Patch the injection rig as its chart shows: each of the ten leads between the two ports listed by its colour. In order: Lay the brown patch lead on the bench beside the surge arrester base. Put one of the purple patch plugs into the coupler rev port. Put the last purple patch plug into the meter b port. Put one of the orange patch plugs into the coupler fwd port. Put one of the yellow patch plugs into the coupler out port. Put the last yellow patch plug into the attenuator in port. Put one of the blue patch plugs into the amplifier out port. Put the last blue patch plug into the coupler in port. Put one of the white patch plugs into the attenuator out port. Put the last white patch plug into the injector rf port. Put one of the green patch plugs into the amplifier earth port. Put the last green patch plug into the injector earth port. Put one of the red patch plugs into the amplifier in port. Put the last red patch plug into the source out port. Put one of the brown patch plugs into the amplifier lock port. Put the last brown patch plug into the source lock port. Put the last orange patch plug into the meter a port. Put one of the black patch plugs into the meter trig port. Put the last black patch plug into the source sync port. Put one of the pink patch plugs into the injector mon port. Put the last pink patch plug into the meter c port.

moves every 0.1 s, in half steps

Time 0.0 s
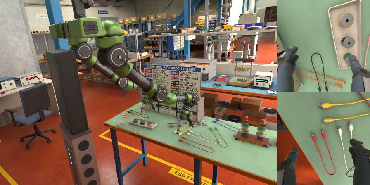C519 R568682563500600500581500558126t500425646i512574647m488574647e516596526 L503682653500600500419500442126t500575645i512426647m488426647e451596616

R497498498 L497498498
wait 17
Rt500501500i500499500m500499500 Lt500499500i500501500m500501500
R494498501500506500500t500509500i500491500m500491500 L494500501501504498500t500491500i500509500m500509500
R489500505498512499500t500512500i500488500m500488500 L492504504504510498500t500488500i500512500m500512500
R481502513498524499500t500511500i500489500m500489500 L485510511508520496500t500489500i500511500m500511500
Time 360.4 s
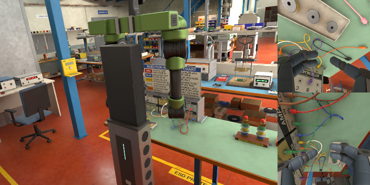C519 R551665625475596511456499410026t500478630i512521630m488521631e544623518 L482672655506596527403500522027t500523629i512479631m488479631e445621566

hold
hold
hold
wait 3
R502500499
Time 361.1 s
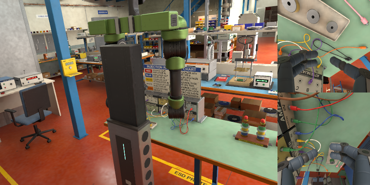C519 R550665625475596511460500408026t500478630i512521630m488521631e544623518 L482672655506596527403500522027t500523629i512479631m488479631e445621566

hold
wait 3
B500502501
B499509504
B498519509
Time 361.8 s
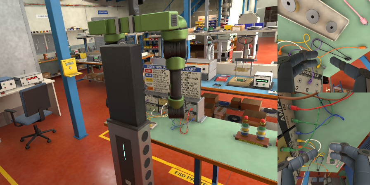C519 R550665626475596511461500408026t500478630i512521630m488521631e543623519 L481672655506596527402500522027t500523629i512479631m488479631e444621567

B497529513
B496537517
B495545520
B494552524
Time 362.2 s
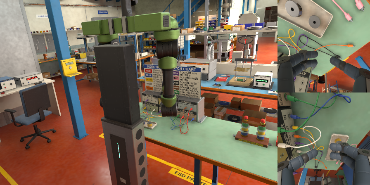C519 R533665636474596510465500406026t500478630i512521630m488521631e532623529 L462672663505596527402500517027t500523629i512479631m488479631e430621572

B493558527
B493562529
B492565530
B492566531
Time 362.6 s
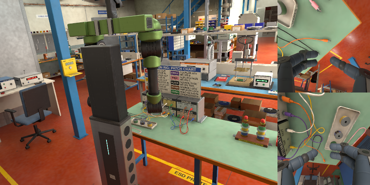C519 R507665650474596508471500404026t500478630i512521630m488521631e510623545 L435672672503596527401500510027t500523629i512479631m488479631e405621580

B492567531
B492566531
B492564529
B493560528
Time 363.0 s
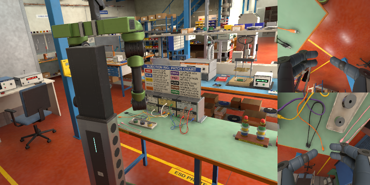C519 R467665667473596505481500402026t500478630i512521630m488521631e485623561 L394672681501596527400500500027t500523629i512479631m488479631e377621586

B494555525
B494548523
B495541519
B497533515
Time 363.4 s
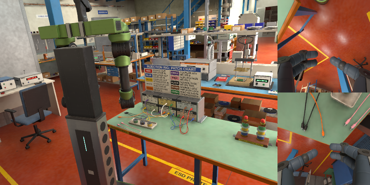C519 R440665676473596503488500401026t500478630i512521630m488521631e465623571 L366672685499596527400501494027t500523629i512479631m488479631e356621589

B498524511
B499514507
hold
hold
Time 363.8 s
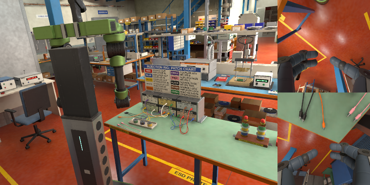C519 R431665678473596503490500401026t500478630i512521630m488521631e458623574 L357672686498596527400501492027t500523629i512479631m488479631e349621590

hold
hold
hold
R496498500500500500500
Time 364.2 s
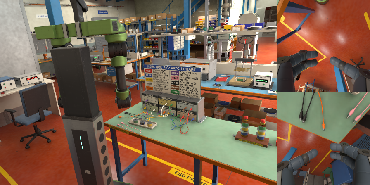C519 R433665678473596503490500401026t500478630i512521630m488521631e459623574 L358672686498596527400500492027t500523629i512479631m488479631e349621590

L497500499
hold
hold
hold
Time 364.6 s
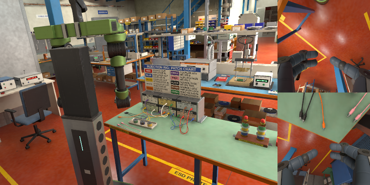C519 R432665678473596503490500401026t500478630i512521630m488521631e459623575 L357672686498596527400500492027t500523629i512479631m488479631e349621590

hold
hold
hold
R499506498
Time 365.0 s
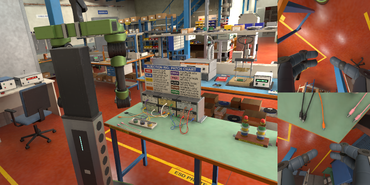C519 R432665678473596503490500401026t500478630i512521630m488521631e459623574 L357672686498596527400500492027t500523629i512479631m488479631e349621590

R501516497
R503534497
R504550494
R506570493
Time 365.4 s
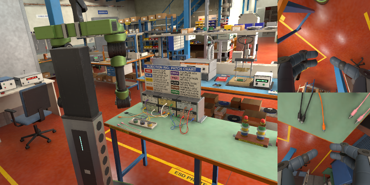C519 R433671678473596503490500401026t500478630i512521630m488521631e459623574 L357672686498596527400500492027t500523629i512479631m488479631e349621590

R508588493
R508600493
R506602493
R504592494
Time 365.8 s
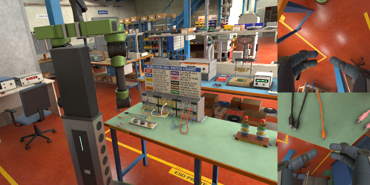C519 R434687677473596502490500401026t500478630i512521630m488521631e459623573 L357672686498596527400500492027t500523629i512479631m488479631e349621590

R503576497
R501554497
R501536497
R501520497
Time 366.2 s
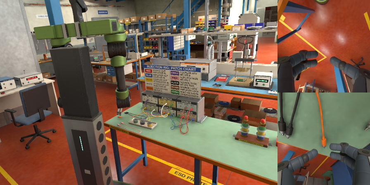C519 R434696677473596503490500401026t500478630i512521630m488521631e459623575 L357672686498596527400500492027t500523629i512479631m488479631e349621590

hold
hold
hold
R499510496
R497522497500502500500
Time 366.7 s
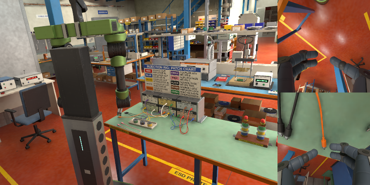C519 R434697677473596503490500401026t500478630i512521630m488521631e459623575 L357672686498596527400500492027t500523629i512479631m488479631e349621590

R496536495500504500500
R497542497
R499538496
R499528498
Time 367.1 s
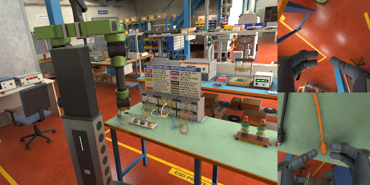C519 R434704677473596503488500401026t500478630i512521630m488521631e458623577 L357672686498596527400500492027t500523629i512479631m488479631e349621590

hold
R499506498
Ri500500501
hold
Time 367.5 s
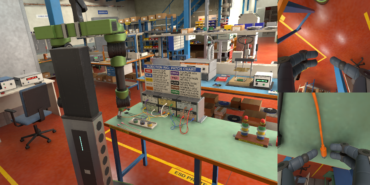C519 R434705677473596503488500401026t500478630i512521629m488521631e458623577 L357672686498596527400500492027t500523629i512479631m488479631e349621590

Ri500500502
hold
Rt500505500i500496501m500494499
hold
Rt500505500i500496501
Rt500505500i500496501m500495500
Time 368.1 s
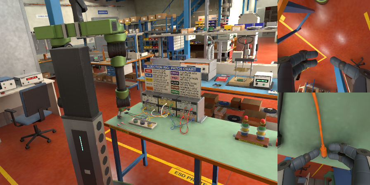C519 R434705677473596503488500401018t500482629i512518629m488516630e458623577 L357672686498596527400500492027t500523629i512479631m488479631e349621590

Rt500505500i500496501m500495500
Rt500505500i500496501
Rt500505500i500496501m500495500
Rt500499500i500496501m500501500
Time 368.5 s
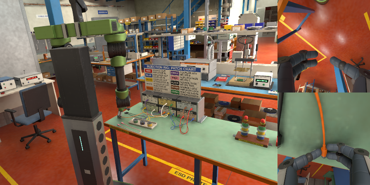C519 R434705677473596503488500401009t500487630i512514630m488512631e458623577 L357672686498596527400500492027t500523629i512479631m488479631e349621590

Rt500499500i500496501
Rt500508495i500496498m500494496
Rt500508496i500498499m500494498
Rm500495498
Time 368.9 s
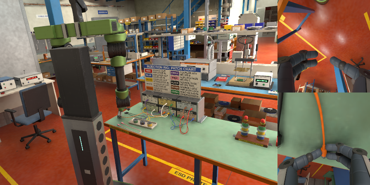C519 R434705677473596503488500401007t500488629i512512629m488512630e458623577 L357672686498596527400500492027t500523629i512479631m488479631e349621590

Ri500497499m500494498
Rt500506497m500493497
Ri500496498m500493496
hold
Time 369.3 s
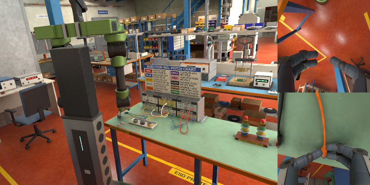C519 R434705677473596503488500401007t500489628i512513630m488512631e458623577 L357672686498596527400500492027t500523629i512479631m488479631e349621590

Rt500507496i500495497m500492495
hold
hold
Rt500508496i500494497m500491495
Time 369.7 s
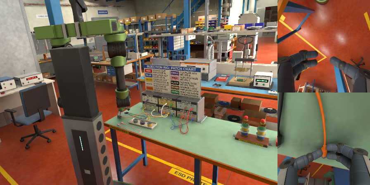C519 R434705677473596503488500401006t500489628i512513629m488512631e458623577 L357672686498596527400500492027t500523629i512479631m488479631e349621590

hold
Rt500509495i500493496m500490494
hold
hold
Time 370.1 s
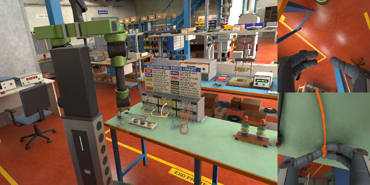C519 R434705677473596503488500401006t500490628i512513629m488512631e458623577 L357672686498596527400500492027t500523629i512479631m488479631e349621590

Rt500511493i500492496
hold
R500494496t500511493i500491496m500489494
R500482496
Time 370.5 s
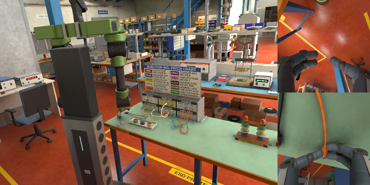C519 R434705677473596503488500401005t500491627i512513630m488512631e458623577 L357672686498596527400500492027t500523629i512479631m488479631e349621590

R500460496500502500500t500511493i500490495m500488493
R504434499500506500500t500512493i500489494m500487492
R513408501501514502500
R524386506499526503500t500512492m500486492
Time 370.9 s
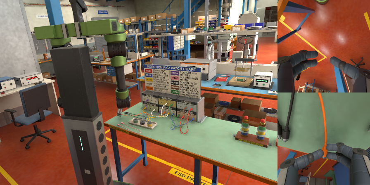C519 R434697677473596504485500401004t500491626i512513630m488512631e459623574 L357672686498596527400500492027t500523629i512479631m488479631e349621590

R538370510497542503500i500488493
R550360514497556503500t500513491m500485491
R563362515497568503500i500487493
R570374517497576503500t500514491
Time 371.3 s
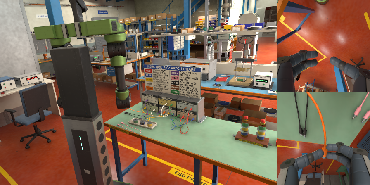C519 R441675679473596510459498409004t500491626i512513630m488512631e459623572 L357672686498596527400500492027t500523629i512479631m488479631e349621590

R575398517497582503500t500514490m500484490
R575426519496584501500t500515490i500486492
R575452519498586501500t500515489
R575472517498586501500
